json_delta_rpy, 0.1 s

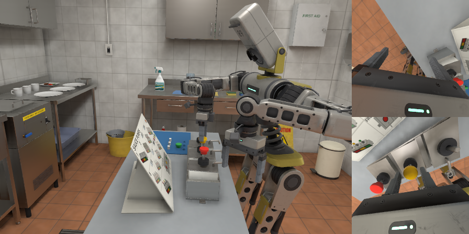R 332 15 206, 0 0 -100, -46 -89 0, 50. L 310 380 233, 1 0 -100, 55 -84 0, 110. Base. Camera 629 1033 607, -16 -94 -29, -99 16 2

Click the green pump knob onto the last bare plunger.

{"right": {"position": {"x": 3.7, "y": -15.6, "z": 8.6}}}
